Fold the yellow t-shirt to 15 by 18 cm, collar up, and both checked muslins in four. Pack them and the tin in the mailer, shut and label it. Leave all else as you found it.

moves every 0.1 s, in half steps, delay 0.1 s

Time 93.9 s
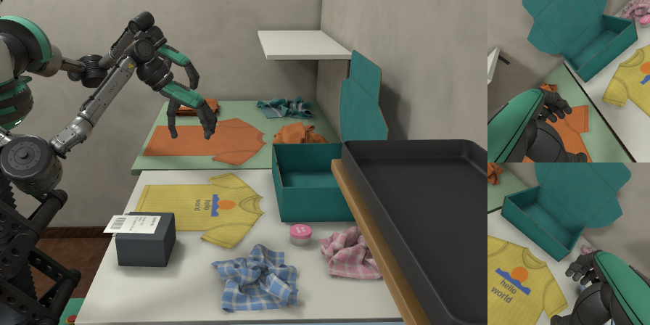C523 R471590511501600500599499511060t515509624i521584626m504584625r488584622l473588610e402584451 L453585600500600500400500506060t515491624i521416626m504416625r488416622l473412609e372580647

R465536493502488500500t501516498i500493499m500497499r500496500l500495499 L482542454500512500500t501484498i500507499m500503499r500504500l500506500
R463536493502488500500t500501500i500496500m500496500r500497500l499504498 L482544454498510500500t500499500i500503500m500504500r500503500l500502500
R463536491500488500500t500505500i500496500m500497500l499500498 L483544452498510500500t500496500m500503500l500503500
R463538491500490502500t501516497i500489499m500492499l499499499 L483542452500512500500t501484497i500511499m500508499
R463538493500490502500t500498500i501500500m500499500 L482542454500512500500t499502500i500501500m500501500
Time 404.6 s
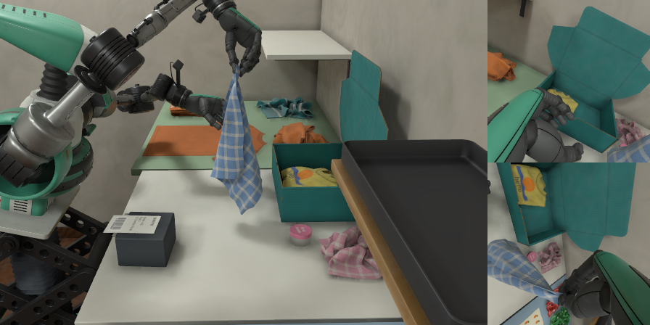C523 R503551515494574433589534530000t515537625i521551626m505550626r487547622l472548609e440538477 L492598556551550430419500441036t515479624i521428625m504428625r488427622l473425609e411605645

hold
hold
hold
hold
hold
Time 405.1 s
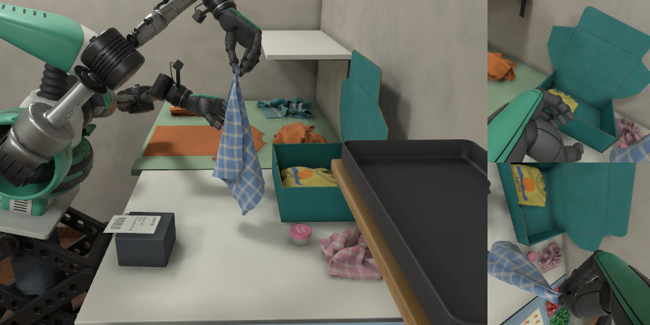C523 R503551515494574433589534530000t515537625i521551626m505550626r487547622l472548609e440538477 L492598556551550430419500441036t515479624i521428625m504428625r488427622l473425609e411605645

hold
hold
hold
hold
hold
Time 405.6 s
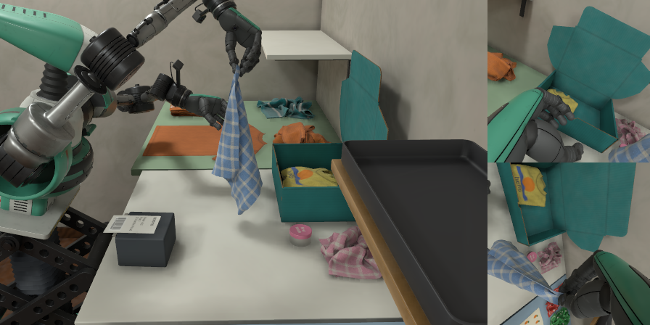C523 R503551515494574433589534530000t515537625i521551626m505550626r487547622l472548609e440538477 L492598556551550430419500441036t515479624i521428625m504428625r488427622l473425609e411605645

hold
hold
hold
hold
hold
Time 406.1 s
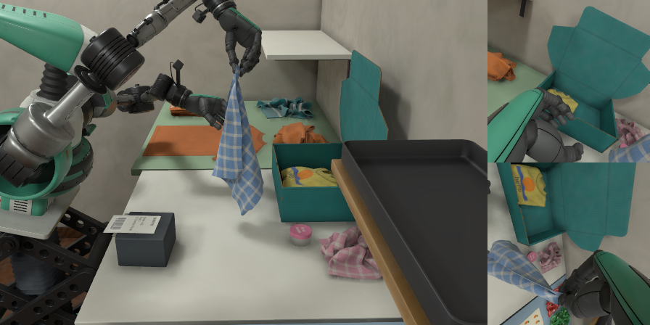C523 R503551515494574433589534530000t515537625i521551626m505550626r487547622l472548609e440538477 L492598556551550430419500441036t515479624i521428625m504428625r488427622l473425609e411605645

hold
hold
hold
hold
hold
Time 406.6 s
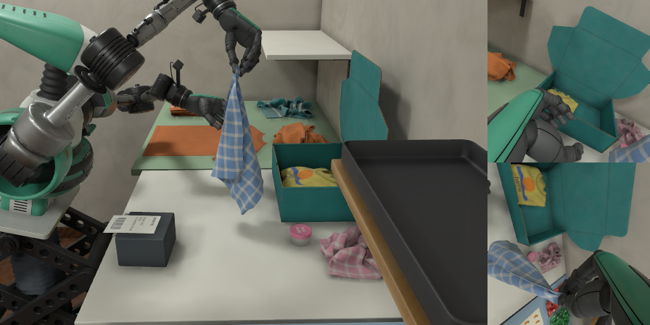C523 R503551515494574433589534530000t515537625i521551626m505550626r487547622l472548609e440538477 L492598556551550430419500441036t515479624i521428625m504428625r488427622l473425609e411605645

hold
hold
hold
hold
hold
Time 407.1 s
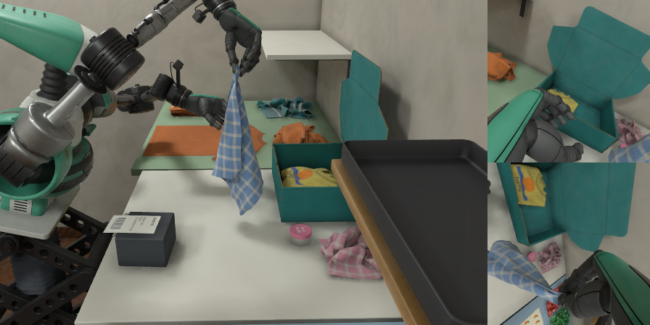C523 R503551515494574433589534530000t515537625i521551626m505550626r487547622l472548609e440538477 L492598556551550430419500441036t515479624i521428625m504428625r488427622l473425609e411605645

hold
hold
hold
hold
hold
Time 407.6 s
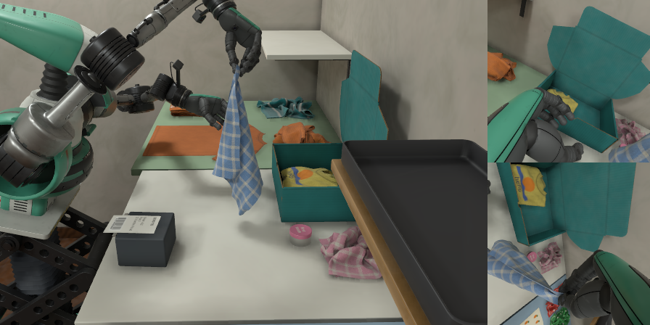C523 R503551515494574433589534530000t515537625i521551626m505550626r487547622l472548609e440538477 L492598556551550430419500441036t515479624i521428625m504428625r488427622l473425609e411605645

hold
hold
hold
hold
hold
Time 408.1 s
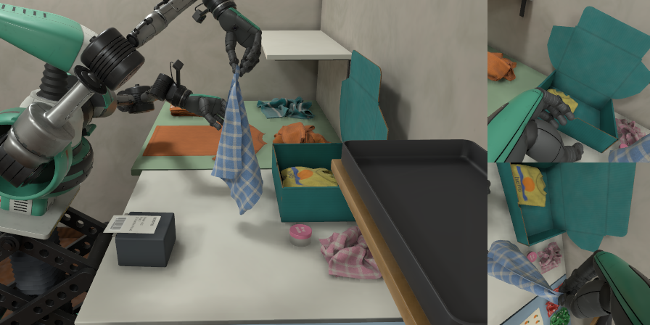C523 R503551515494574433589534530000t515537625i521551626m505550626r487547622l472548609e440538477 L492598556551550430419500441036t515479624i521428625m504428625r488427622l473425609e411605645

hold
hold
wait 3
R500500500e496494499 L500500500
R500502500e494488497 L500502500
Re497484493 Le488486500
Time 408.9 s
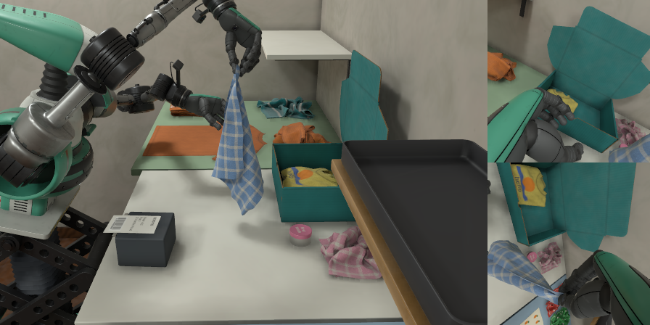C523 R503551515494574433589534530000t515537625i521551626m505550626r487547622l472548609e439537477 L492598556551550430419500441036t515479624i521428625m504428625r488427622l473425609e411605645

Re500482490 Le485480501
Re498478489 Le482476501
R500504498e498474487 Le480472500
Re498470487 L500502500498498500500e478468498
Re498468489 L500502500e478466498
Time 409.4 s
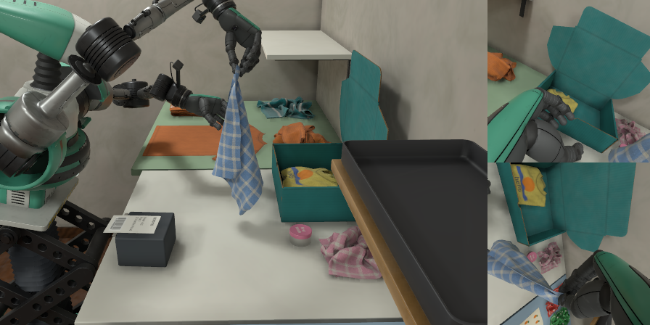C523 R503551515494574433589534530000t515537625i521551626m505550626r487547622l472548609e438532475 L492598556551550430419500441036t515479624i521428625m504428625r488427622l473425609e407599645

Re498468489 Le480468496
Re498470491 Le480468496
R502500498e498470491 L500500500e483468495
Re497470493 Le483468495
R500498500e497468493 Le483468495
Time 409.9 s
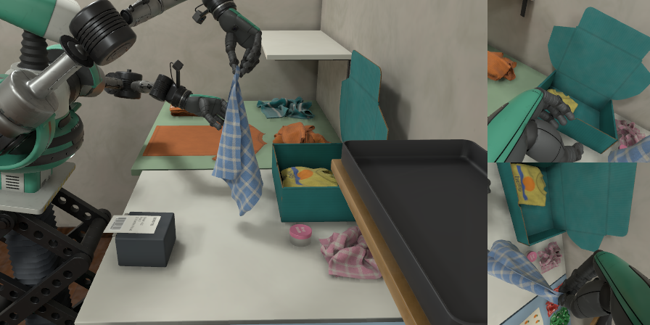C523 R503552515494574433589534530000t515537625i521551626m505550626r487547622l472548609e438524472 L492598556552550430420500441036t515479624i521428625m504428625r488427622l473425609e402591644

Re497470495 L498500500e485472495
Re497476495 Le489476496
R500500500e499482496 L500500500e493482497
R500498500e498486498 Le494486497
Re498490498 L500496500
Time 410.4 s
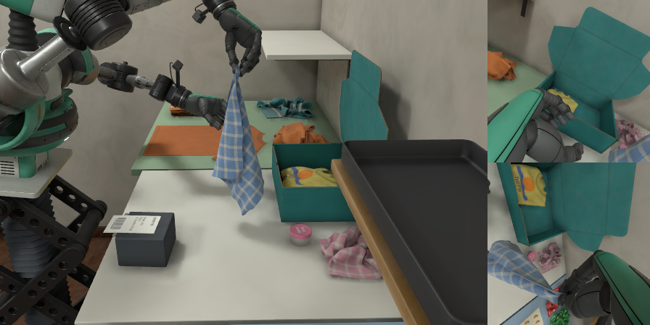C523 R503551515494574433589534530000t515537625i521551626m505550626r487547622l472548609e437517471 L492598556552550430420500441036t515479624i521428625m504428625r488427622l473425609e398584643

hold
hold
hold
hold
hold
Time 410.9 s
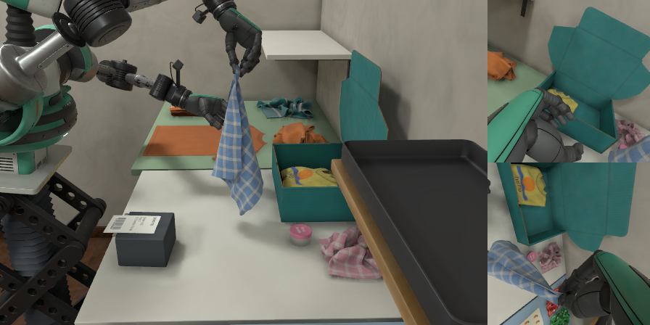C523 R503551515494574433589534530000t515537625i521551626m505550626r487547622l472548609e437516471 L492598556551550430420500441036t515479624i521428625m504428625r488427622l473425609e398583643

R498498498502506500500 L497498495500498500500
R498498498502512498500 L496500489500494500500
R498498498502518498500 L493502482500490500500
R498498498502522498500 L492500478500488500500
R498500498504522499500 L490500478498486498500
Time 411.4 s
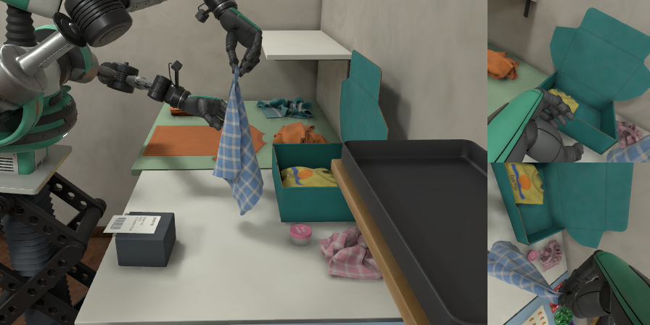C523 R502551515490575434591533523000t515537625i521551626m505550626r487547622l472548609e437516472 L491598554554550432422500437036t515479624i521428625m504428625r488427622l473425609e400585641

R497500495504522499500 L490500478498486498500
R497498495504524499500 L492502478498486498500
R497498495502524498500 L492502476500486500500
R498498498502524498500 L492502476500486500500
R499498496504524499500 L492500478498486498500
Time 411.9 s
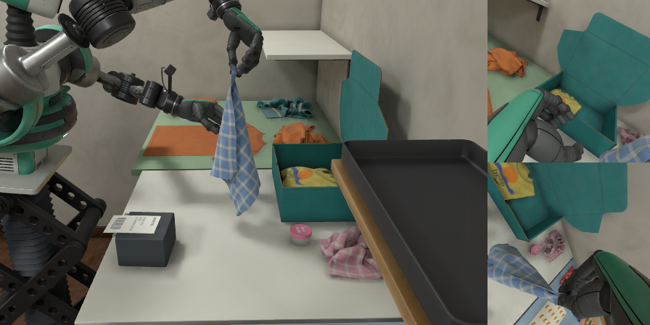C523 R501552514477577441595532505000t515537625i521551626m505551626r487547622l472548609e438517476 L489599549563549439430500428036t515479624i521428625m504428625r488427622l473425609e405593634

R499500496504524499500 L490502478498486498500
R497500495502522498500 L490502478500486500500
R497500495502522498500 L492500478500486500500
R499498496504524499500 L492500476498486500500
R499498496504524499500 L492502476498486498500e524516462
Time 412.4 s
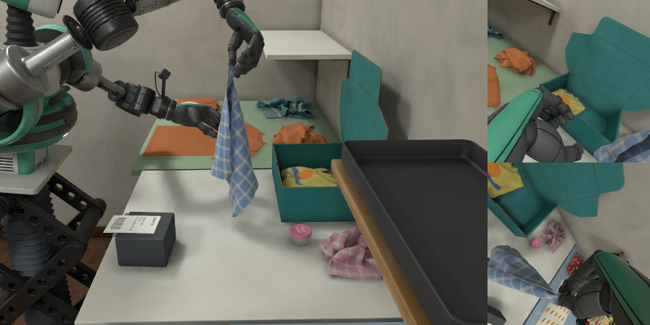C523 R501552513466579449594531486000t515537625i521551626m505551626r487547622l472548609e438519479 L487599543570548447440500420036t515479624i521428625m504428625r488427622l473425609e411600624

R497498495504524499500 L492502478498486498500
R497500495502524498500 L492502478500486500500
R497500495502522498500 L490502476500488500500
R497500495502520498500 L492502478500488498500
R497498495504520499500 L493500482498488498500
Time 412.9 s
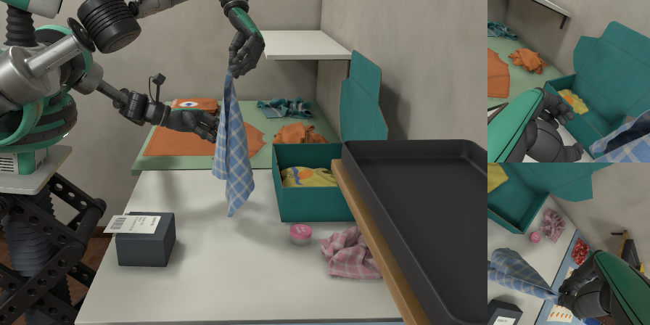C523 R500552513458581460589530467000t515537625i521551626m505551626r487547622l472548609e439521482 L486600537577547456450500413036t515479624i521428625m504428625r488427622l473425609e416604613

R498498498502516498500 L495500485498492500500
R498498498502510498500 L496500489500494500500e501514476
R498500500500506500500
R498498500500502500500
hold
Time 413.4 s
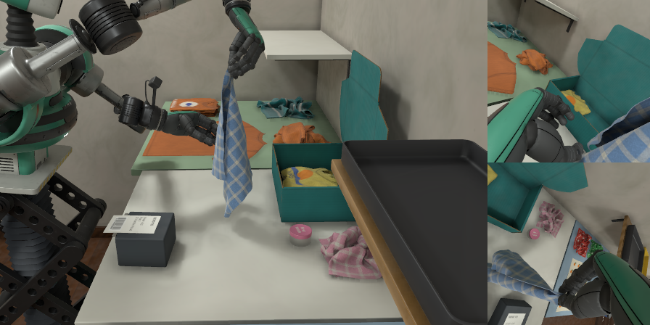C523 R499552512454583468585530457000t515537625i521551626m505551626r487547622l472548609e439522483 L484600534580546461456500410036t515479624i521428625m504428625r488427622l473425609e417607606

hold
hold
R500500498 L505502497t500497500i500503500m500503500r500503500l500502500
L509506494t500495500i500505500m500505500r500505500l500504500e492512488
R500500500 L514510490t500499500i500501500m500499500l500505500e489518482
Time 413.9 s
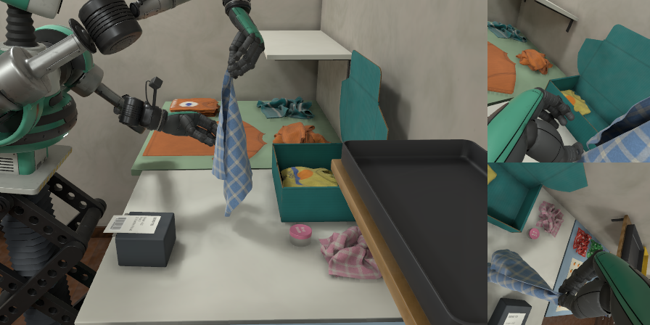C523 R499552512454583467585530457000t515537625i521551626m505551626r487547622l472548609e439521483 L485600534580546461457500410035t515478624i521428625m504428625r488428622l473426609e417607606

L518512489t500491498i500505499m500502499e494516480
L521512486t500499500i500501500m500502500
L523510486t500494499i500504500m500503500
L523508486t501487496i500507498m500504499
L523508488t500501500i500499500m500500501
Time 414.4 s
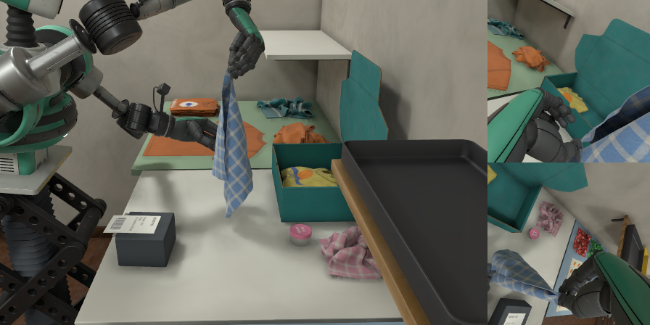C523 R499552512454583467585530457000t515537625i521551626m505551626r487547622l472548609e439522483 L490604531580546461456500410023t515471624i521434625m504433625r488432622l473430610e416610602

L523508488i500497501m500500501
L523504486t499509503m500499501
L523502488
L520498490
L514496490
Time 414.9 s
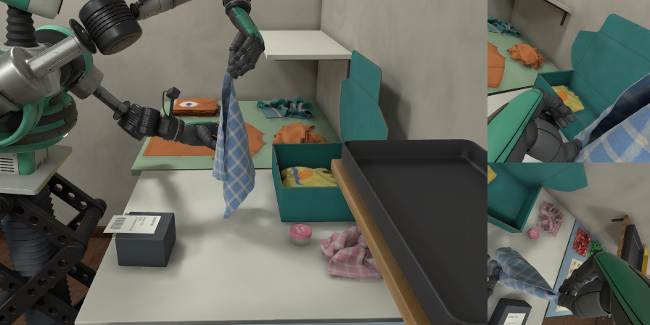C523 R499552512454583467585530457000t515537625i521551626m505551626r487547622l472548609e439522483 L497605527580546461457500410026t515474624i521432626m504433626r488432622l473430610e418610598

L509496494
L505498497
hold
hold
hold
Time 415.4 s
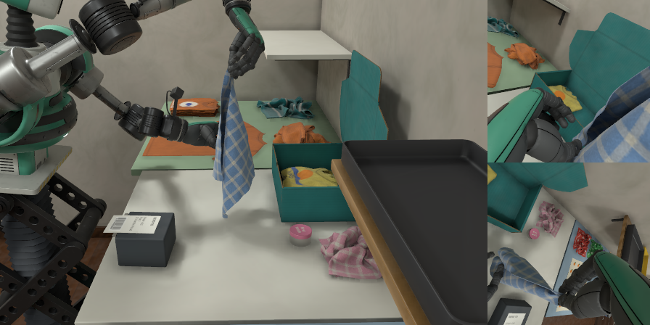C523 R499552512454583467585530457000t515537625i521551626m505551626r487547622l472548609e439522483 L499605526580546461457500410026t515474625i521432626m504433625r488432622l473430610e420610596

hold
L500500500
hold
hold
hold
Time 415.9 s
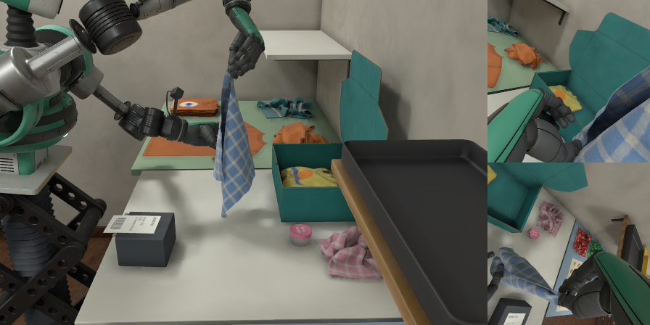C523 R499552512454583467585530457000t515537625i521551626m505551626r487547622l472548609e439522483 L499605526580546461456500410026t515474625i521432626m504433625r488432622l473430610e420610596

hold
hold
hold
hold
hold
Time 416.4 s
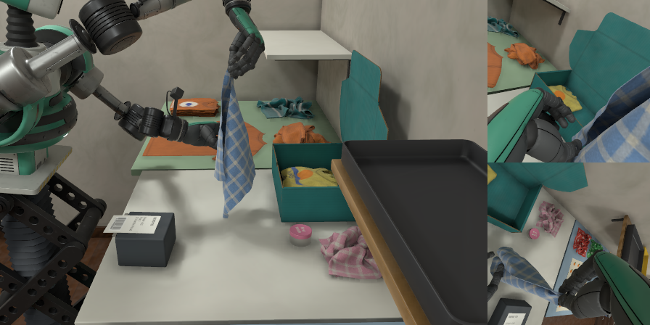C523 R499552512454583467585530457000t515537625i521551626m505551626r487547622l472548609e439522483 L499605526580546461456500410026t515474625i521432626m504433625r488432622l473430610e420610596

hold
hold
hold
hold
hold
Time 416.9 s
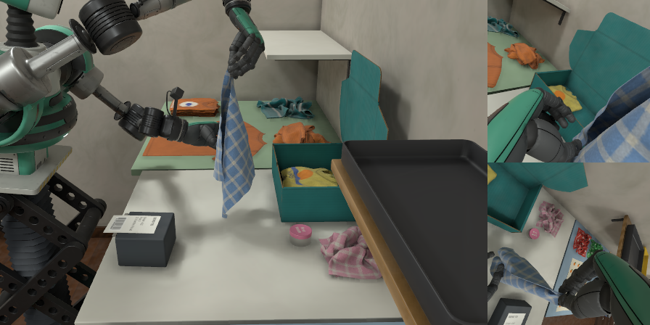C523 R499552512454583467585530457000t515537625i521551626m505551626r487547622l472548609e439522483 L499605526580546461456500410026t515474625i521432626m504433625r488432622l473430610e420610596

hold
L491496506
L479490514e494498519
L471482523498502500500e492496529
L468472528498504498500
L472464527497514495500
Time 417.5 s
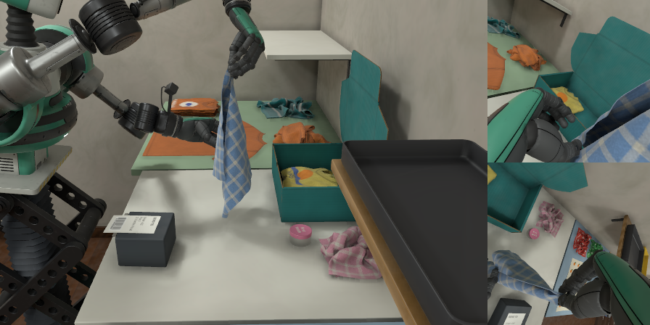C523 R499552512454583468585530457000t515537625i521551626m505551626r487547622l472548609e439522483 L494602530580545460456500410026t515474625i521432626m504433625r488432622l473430610e419609599

L479458523495522493500
L484456517496522491500
L489458512495518493500e492482543
L495466505497514495500
L499474504499510496500
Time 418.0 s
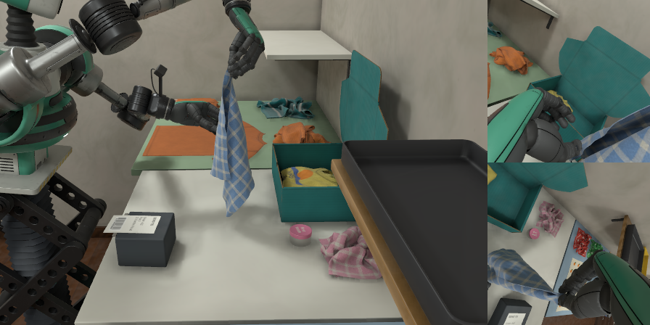C523 R499552512454583467585530457000t515537625i521551626m505551626r487547622l472548609e439522483 L490591534575539446442499419026t515474625i521432626m504433625r488432622l473430610e415607612

L500486502
hold
hold
hold
hold
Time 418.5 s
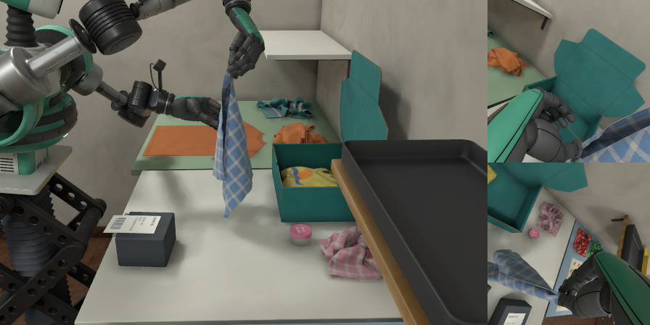C523 R499552512454583467585530457000t515537625i521551626m505551626r487547622l472548609e439522483 L490589534573538444439500421026t515474625i521432626m504433625r488432622l473430610e414605614

hold
hold
hold
hold
hold
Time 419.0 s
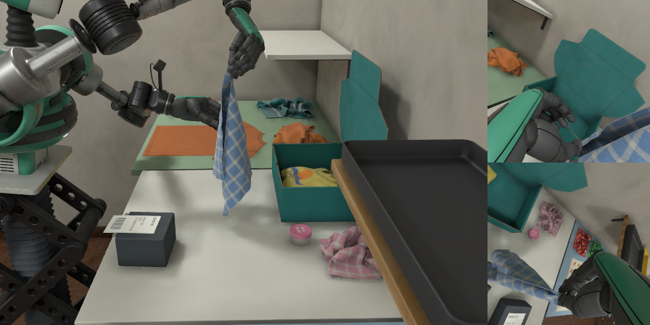C523 R499552512454583467585530457000t515537625i521551626m505551626r487547622l472548609e439522483 L490589534573538444439500421026t515474625i521432626m504433625r488432622l473430610e414605614

hold
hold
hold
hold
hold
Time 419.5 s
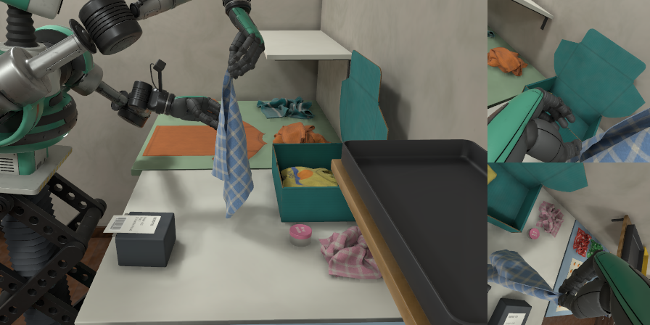C523 R499552512454583467585530457000t515537625i521551626m505551626r487547622l472548609e439522483 L490589534573538444439500421026t515474625i521432626m504433625r488432622l473430610e414605614

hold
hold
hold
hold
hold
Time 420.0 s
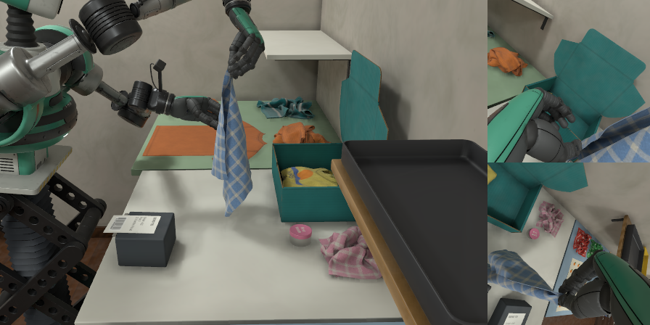C523 R499552512454583467585530457000t515537625i521551626m505551626r487547622l472548609e439522483 L490589534573538444439500421026t515474625i521432626m504433625r488432622l473430610e414605614

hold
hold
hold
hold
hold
L498492498500502500500
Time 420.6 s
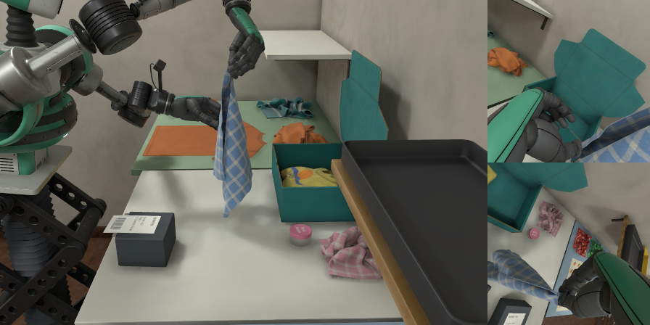C523 R499552512454583467585530457000t515537625i521551626m505551626r487547622l472548609e439522483 L490589534573538444439500421026t515474625i521432626m504433625r488432622l473430610e414605614

L499484496500504500500
L502474492498506500500
L504470491500506500500
L504468491500508500500
L506468489500508500500e516484499
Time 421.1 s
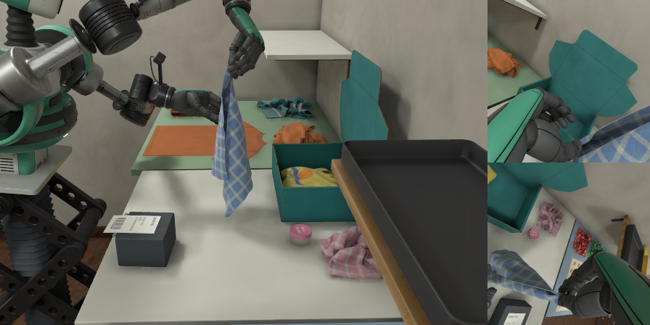C523 R499552512454583467585530457000t515537625i521551626m505551626r487547622l472548609e439522483 L490584532571538441436500423026t515474625i521432626m504433625r488432622l473430610e416604613

L509470487500510500500
L513472486500510500500
L519482485500512500500
L525492485500514500500
L529500487500514500500
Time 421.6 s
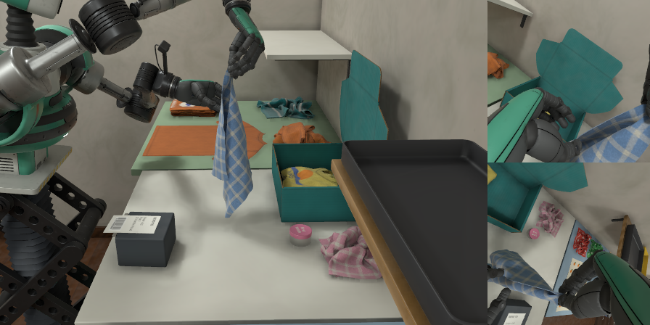C523 R499552512454583467585530457000t515537625i521551626m505551626r487547622l472548609e439522483 L493577528565538434429500430026t515474625i521432626m504433625r488432622l473430610e420601613

L530504492500510500500
L530508492500506500500
L530510492500504500500e507494497
L528508491
L526508493
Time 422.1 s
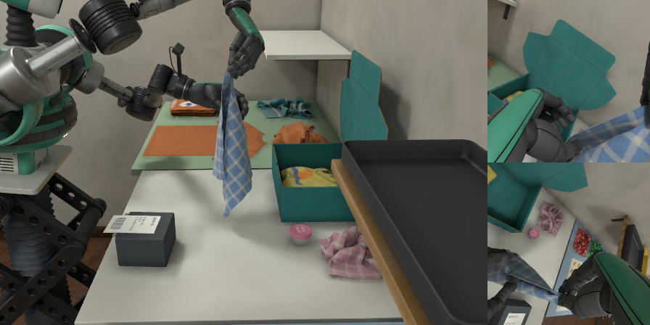C523 R499552512454583467585530457000t515537625i521551626m505551626r487547622l472548609e439522483 L501579526560538429424500435026t515474625i521432626m504433625r488432622l473430610e421599612

L519506496
L513504498
L506500499
hold
hold
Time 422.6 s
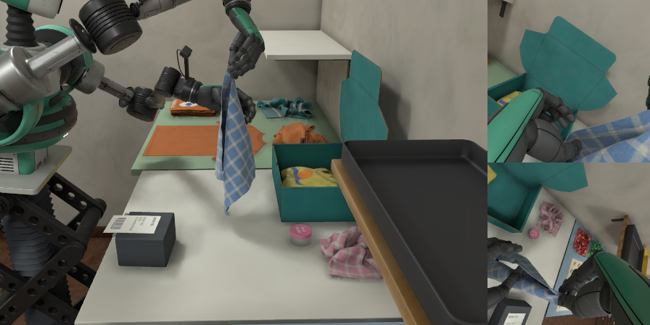C523 R499552512454583467585530457000t515537625i521551626m505551626r487547622l472548609e439521483 L505580525560538430424500435026t515474625i521432626m504433625r488432622l473430610e423599611

L500500500
hold
hold
hold
hold
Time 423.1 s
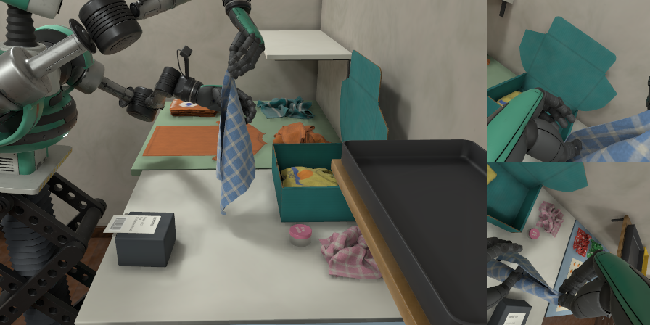C523 R499552512454583467585530457000t515537625i521551626m505551626r487547622l472548609e439521483 L505580525560538430424500435026t515474625i521432626m504433625r488432622l473430610e423599611

hold
hold
hold
hold
hold
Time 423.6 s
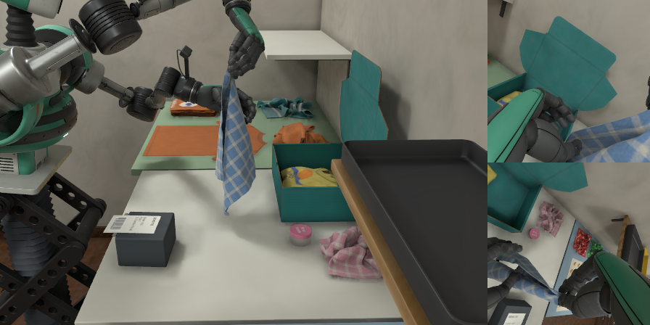C523 R499552512454583467585530457000t515537625i521551626m505551626r487547622l472548609e439521483 L505580525560538430424500435026t515474625i521432626m504433625r488432622l473430610e423599611

hold
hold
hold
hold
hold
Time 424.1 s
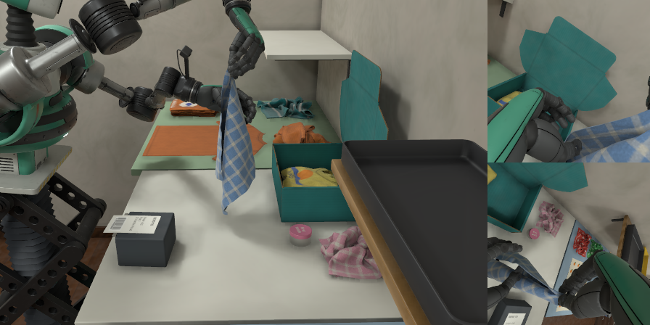C523 R499552512454583467585530457000t515537625i521551626m505551626r487547622l472548609e439521483 L505580525560538430424500435026t515474625i521432626m504433626r488432622l473430610e423599611

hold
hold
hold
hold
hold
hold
